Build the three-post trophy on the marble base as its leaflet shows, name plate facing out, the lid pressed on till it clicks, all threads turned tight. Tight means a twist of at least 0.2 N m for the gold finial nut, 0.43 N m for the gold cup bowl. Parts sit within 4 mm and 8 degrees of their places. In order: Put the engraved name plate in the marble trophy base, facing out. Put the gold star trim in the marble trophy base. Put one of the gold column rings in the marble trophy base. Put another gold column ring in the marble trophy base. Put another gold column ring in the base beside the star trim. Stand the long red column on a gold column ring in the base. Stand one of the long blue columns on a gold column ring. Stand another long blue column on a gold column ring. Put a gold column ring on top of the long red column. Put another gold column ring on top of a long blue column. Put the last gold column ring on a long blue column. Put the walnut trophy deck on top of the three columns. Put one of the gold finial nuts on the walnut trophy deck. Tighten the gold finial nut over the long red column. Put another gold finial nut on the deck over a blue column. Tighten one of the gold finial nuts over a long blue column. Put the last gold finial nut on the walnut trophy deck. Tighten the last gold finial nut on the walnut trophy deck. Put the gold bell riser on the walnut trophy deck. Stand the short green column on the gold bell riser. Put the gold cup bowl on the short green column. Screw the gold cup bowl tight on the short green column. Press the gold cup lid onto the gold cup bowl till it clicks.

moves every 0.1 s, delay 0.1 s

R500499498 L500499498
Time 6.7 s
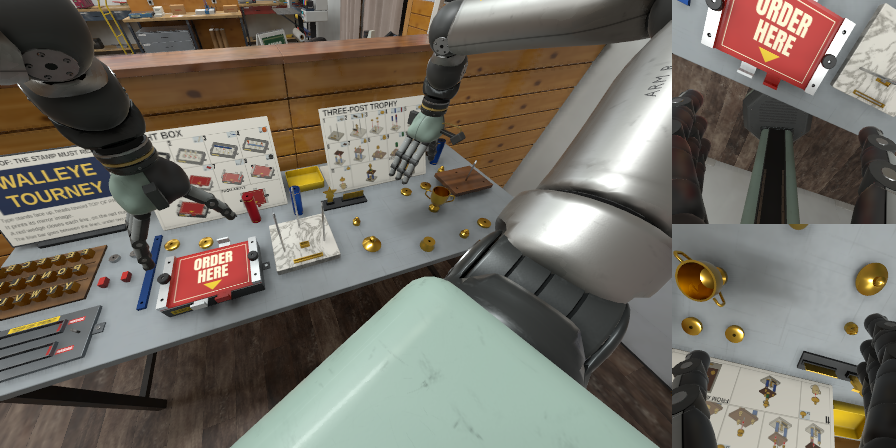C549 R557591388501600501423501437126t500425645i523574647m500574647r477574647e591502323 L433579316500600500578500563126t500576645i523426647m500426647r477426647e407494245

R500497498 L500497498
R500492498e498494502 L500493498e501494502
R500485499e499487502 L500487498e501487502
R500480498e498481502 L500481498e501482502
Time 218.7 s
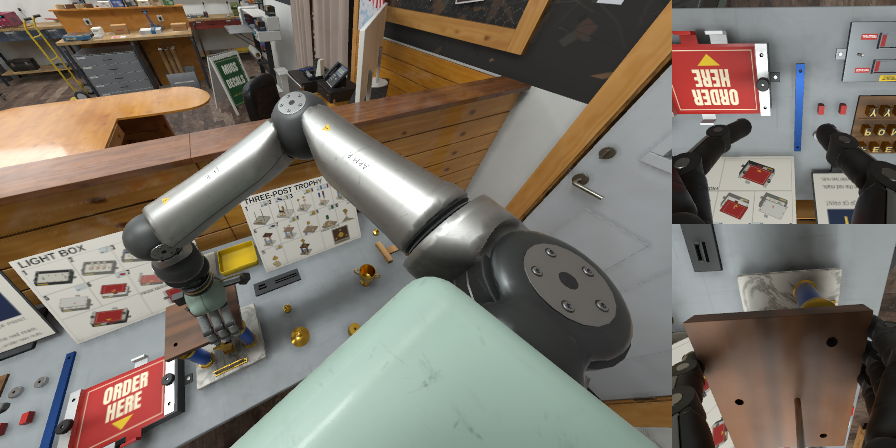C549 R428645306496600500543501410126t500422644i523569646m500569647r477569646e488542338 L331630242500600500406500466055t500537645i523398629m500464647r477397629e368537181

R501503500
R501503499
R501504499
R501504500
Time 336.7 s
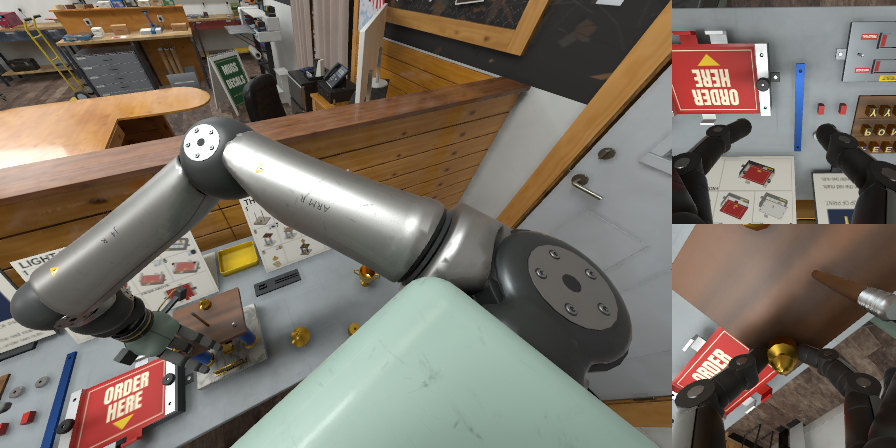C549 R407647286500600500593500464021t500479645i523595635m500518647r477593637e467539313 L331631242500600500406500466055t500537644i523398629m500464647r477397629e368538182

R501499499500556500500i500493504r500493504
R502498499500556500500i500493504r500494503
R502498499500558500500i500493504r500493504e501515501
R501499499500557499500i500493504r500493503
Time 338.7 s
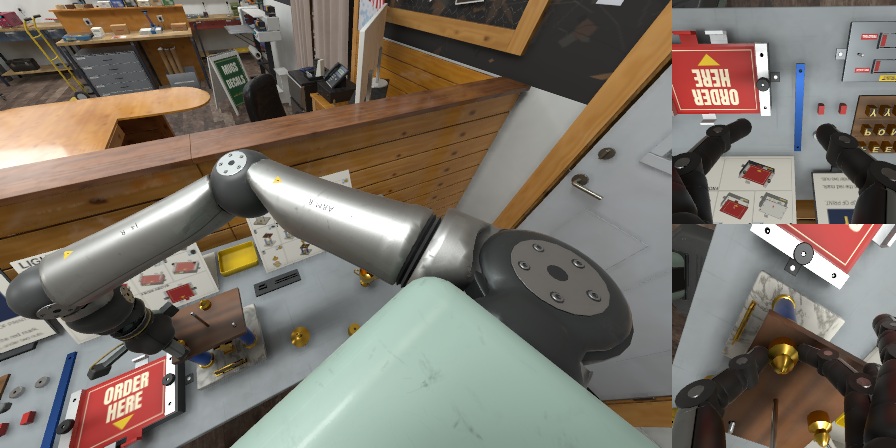C549 R406647287500600500413500549021t500479645i523579645m500518647r477578645e469553317 L331631242500600500406500466055t500537645i523398629m500464647r477397629e368538182

R501498499501452500500r500501500
R501499499500446501500t500499500m500501500r500501500
R502499500500445501500m500501500e497483492
R502499501500443500500t500498500i500502499m500503500r500501499
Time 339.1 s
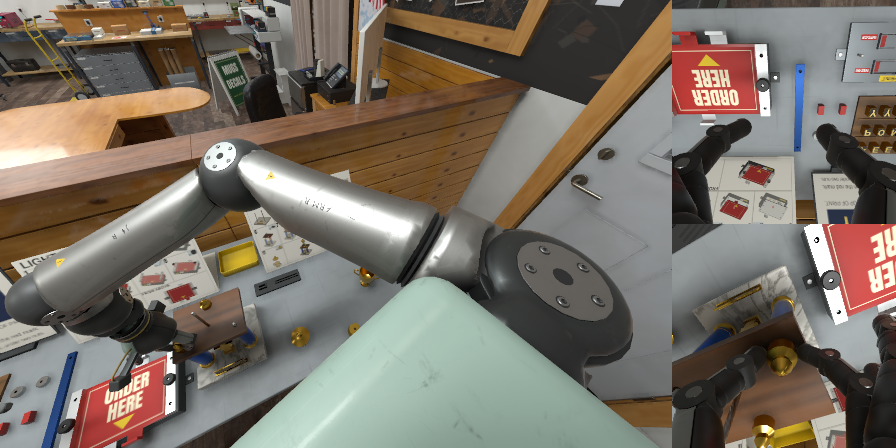C549 R406647286500600500405500470026t500476645i523579645m500519647r477579644e468545315 L331631242500600500406500466055t500537645i523398629m500464647r477397629e368538182

R502499500500444500500t500497500m500503500
R502499499500443501500
R502499499500443501500t500499500i500507496m500502500r500507497e498495495
R503499500500444500500t500501500i500513492r500511494e499500498
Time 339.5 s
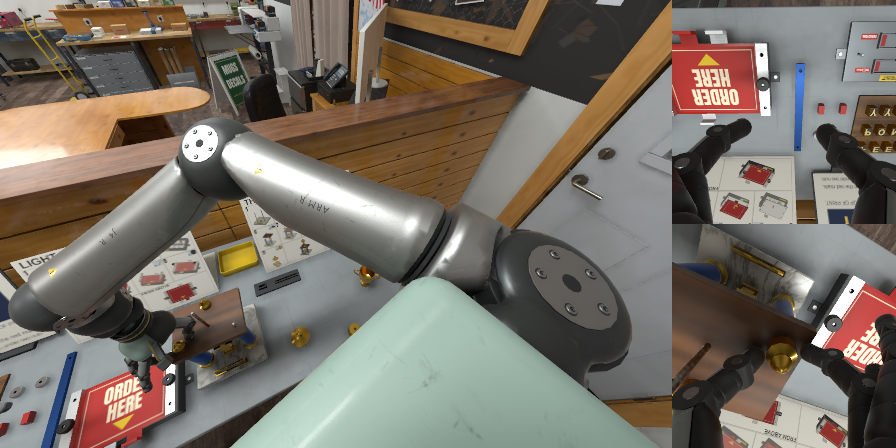C549 R406647286500600500461500408031t500474645i523582644m500522647r477581643e467539312 L331631242500600500406500466055t500537645i523398629m500464647r477397629e368538182

R503499500500445500500i500516490r500517490e499503499
R502499500500444500500i500513491r500515490e499503499
R502499500500444500500i500510492r500512492e499500498
R503500500500444501500r500507495e499497497
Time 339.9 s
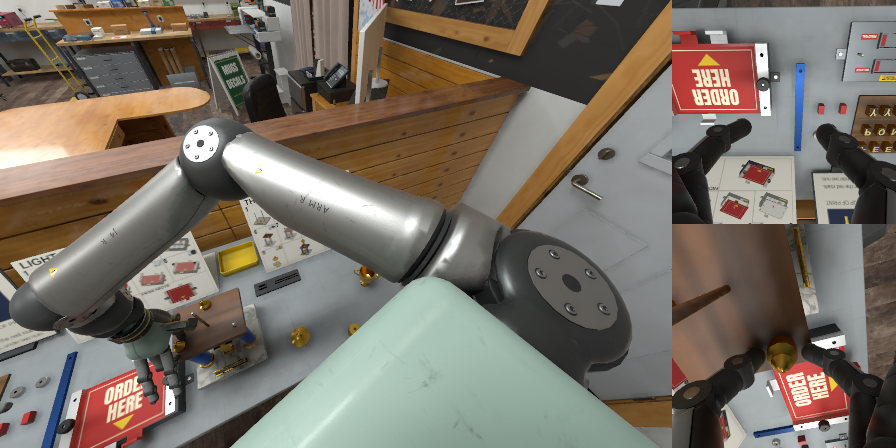C549 R407647286500600500543500410031t500475645i523598634m500523647r477599633e467539312 L331631242500600500406500466055t500537644i523398629m500464647r477397629e368538182

R502499500500444501500e499500498
R502499500500444500500i500503498e499501498
R502499500500447500500r500501499e498500496
R502499501500467501500i500504496
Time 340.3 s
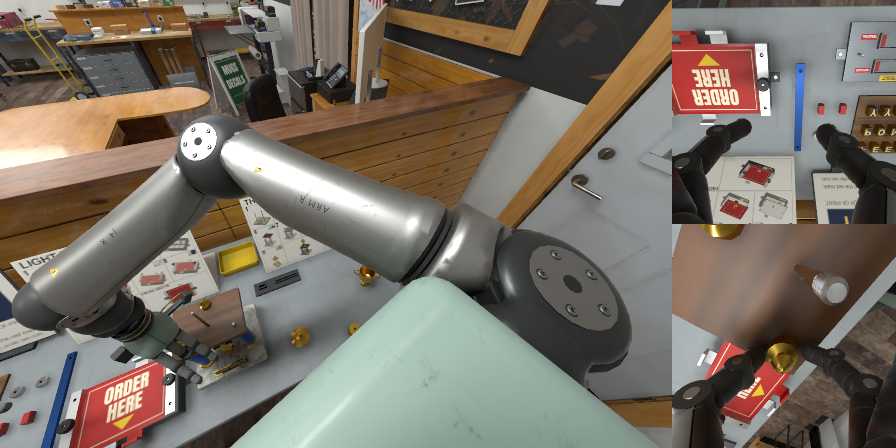C549 R407647286500600500596500471031t500475645i523599632m500523647r477601631e467538312 L331631242500600500406500466055t500537644i523398629m500464647r477397629e368538182

R502499500500489500500
hold
hold
Rt500503500m500498500
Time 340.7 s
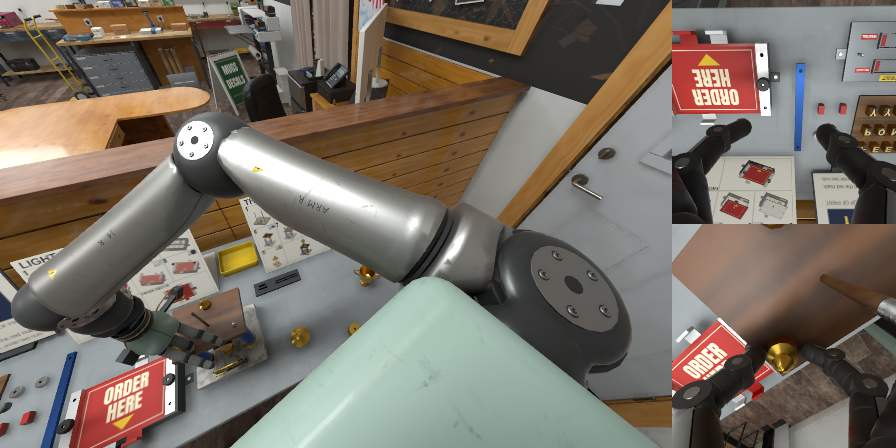C549 R407647286500600500598500481030t500475645i523602629m500523647r477601631e467538311 L331631242500600500406500466055t500537644i523398629m500464647r477397629e368538182

Rt500506500m500494500
hold
Rt500503500m500494500
Rt500503499m500497499
Rt500507497i500498502m500491496r500500499
Rt500511496i500495504m500485494r500497503
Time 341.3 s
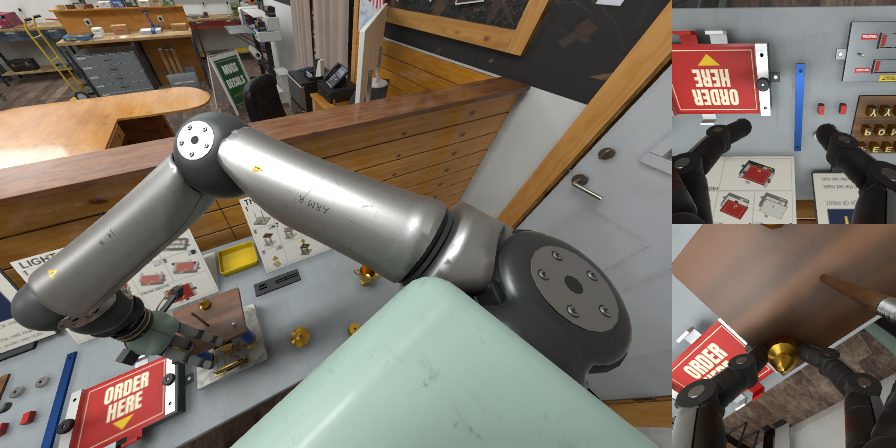C549 R407647286500600500598500481024t500478646i523602629m500519647r477601631e467538311 L331631242500600500406500466055t500537645i523398629m500464647r477397629e368538182

Rt500512495i500494505m500483493r500494505
R502499500500504501500t500512496i500494505r500493505
R502499499500524501500i500494505r500493505e501517507
R502498499500546500500i500493505r500494504
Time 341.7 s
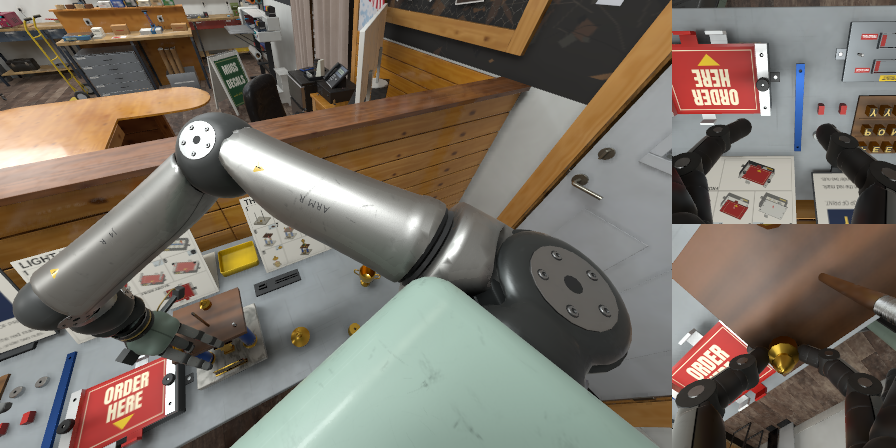C549 R407647287500600500596500474021t500479645i523596634m500518646r477594637e467538312 L331631242500600500406500466055t500537645i523398629m500464647r477397629e368538182

R502498500500556500500i500493504r500493504
R502499499500559500500i500493504m500484494r500493504e500517503
R502498499500558499500i500493504r500494504
R502498499500558499500i500493504r500494503
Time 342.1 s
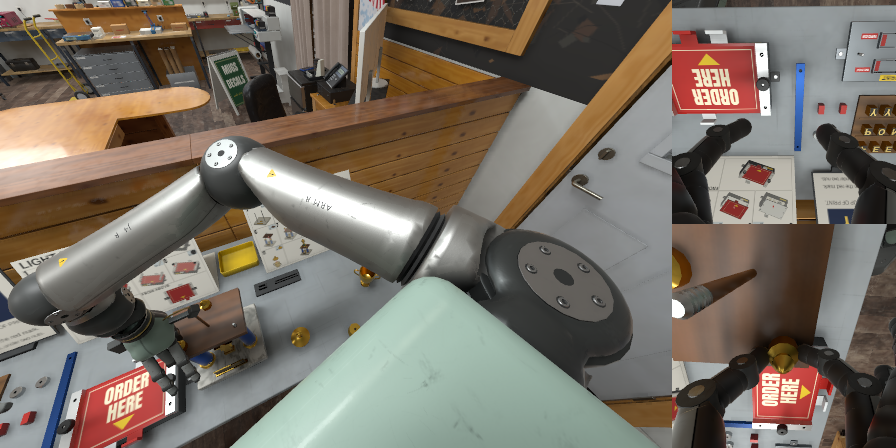C549 R407648286500600500545500411021t500479645i523588640m500518646r477586641e469547316 L331631242500600500406500466055t500537644i523398629m500464647r477397629e368538181

R502499499500559500500i500493504e499509500
R501498499500557500500i500494503r500498501e498500497
R501498499500557500500i500495503r500497501e497498497
R501498499500557500500e498503498
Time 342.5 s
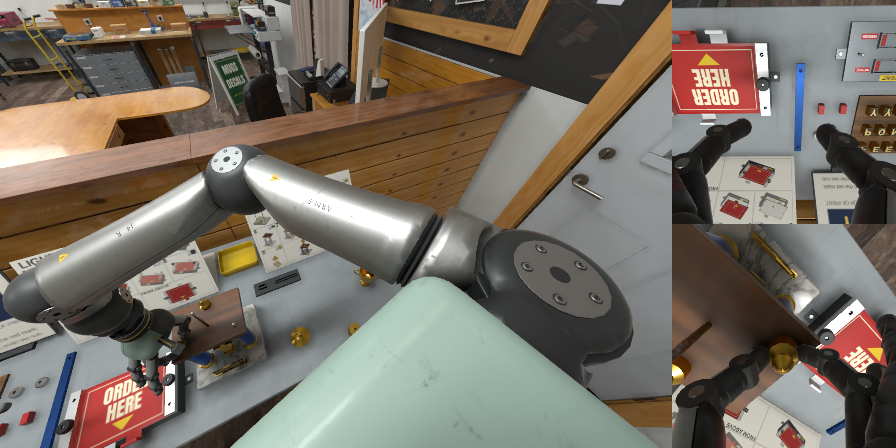C549 R407647286500600500450500413021t500479645i523580644m500518646r477581644e468550316 L331630242500600500406500466055t500537645i523398629m500464647r477397629e368538181

R501498499500558500500e498501497
R501498499499557500500e499498498
R501499500499557500500e499499499
R501498500500557500500e498501499
